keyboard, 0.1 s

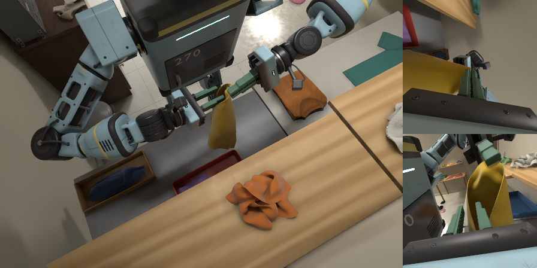R 8 634 378, 84 15 52, 53 0 -85, 26. L 50 560 341, -84 26 -48, -35 -93 10, 2. Base. Camera 1045, -5 93 37, 100 6 0

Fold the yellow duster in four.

-
